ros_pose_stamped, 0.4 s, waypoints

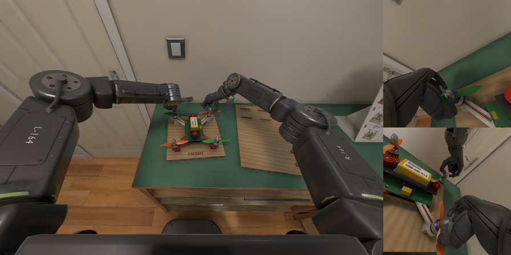R 648 -96 94, 0 0 -100, 33 94 0, 12, tips 14 22 91, 14 57 91, 6 36 62, -8 33 55, -18 33 50. L 634 97 93, -1 -1 -100, -93 -36 1, 11, tips 15 -23 90, 15 -57 92, 5 -37 61, -8 -34 54, -18 -34 48. Base. Head 0 50. Camera 132 0 564, 64 0 -77, 0 -100 0
right_pose: {position: {x: 0.6483, y: -0.0960, z: 0.0938}, orientation: {x: 0.168, y: 0.986, z: 0.002, w: 0.001}}
right_gripper: {position: 0.0117}
right_thumb: {thumb_x: 0.0144, thumb_y: 0.0224, thumb_z: 0.0908}
right_index: {index_x: 0.0143, index_y: 0.0570, index_z: 0.0914}
right_middle: {middle_x: 0.0056, middle_y: 0.0364, middle_z: 0.0623}
right_ring: {ring_x: -0.0083, ring_y: 0.0335, ring_z: 0.0552}
right_little: {little_x: -0.0183, little_y: 0.0327, little_z: 0.0500}
left_pose: {position: {x: 0.6340, y: 0.0967, z: 0.0925}, orientation: {x: 0.823, y: -0.567, z: 0.001, w: 0.006}}
left_gripper: {position: 0.0115}
left_thumb: {thumb_x: 0.0149, thumb_y: -0.0226, thumb_z: 0.0903}
left_index: {index_x: 0.0145, index_y: -0.0567, index_z: 0.0916}
left_middle: {middle_x: 0.0054, middle_y: -0.0367, middle_z: 0.0614}
left_ring: {ring_x: -0.0082, ring_y: -0.0344, ring_z: 0.0537}
left_little: {little_x: -0.0184, little_y: -0.0339, little_z: 0.0477}
base: {forward: 0.0000, left: 0.0000, turn_left: 0.000}
head: {pan: 0.002, tilt: 0.871}

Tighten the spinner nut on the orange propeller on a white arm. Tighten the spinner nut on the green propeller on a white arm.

right_pose: {position: {x: 0.6486, y: -0.0969, z: 0.0935}, orientation: {x: 0.168, y: 0.986, z: 0.002, w: 0.001}}
right_gripper: {position: 0.0114}
right_thumb: {thumb_x: 0.0144, thumb_y: 0.0225, thumb_z: 0.0908}
right_index: {index_x: 0.0139, index_y: 0.0562, index_z: 0.0915}
right_middle: {middle_x: 0.0056, middle_y: 0.0364, middle_z: 0.0624}
right_ring: {ring_x: -0.0084, ring_y: 0.0336, ring_z: 0.0546}
right_little: {little_x: -0.0181, little_y: 0.0328, little_z: 0.0504}
left_pose: {position: {x: 0.6318, y: 0.0936, z: 0.0925}, orientation: {x: 0.942, y: -0.337, z: 0.000, w: 0.001}}
left_gripper: {position: 0.0120}
left_thumb: {thumb_x: 0.0137, thumb_y: -0.0223, thumb_z: 0.0904}
left_index: {index_x: 0.0149, index_y: -0.0564, index_z: 0.0909}
left_middle: {middle_x: 0.0054, middle_y: -0.0365, middle_z: 0.0613}
left_ring: {ring_x: -0.0082, ring_y: -0.0334, ring_z: 0.0554}
left_little: {little_x: -0.0184, little_y: -0.0339, little_z: 0.0487}
base: {forward: 0.0000, left: 0.0001, turn_left: 0.000}
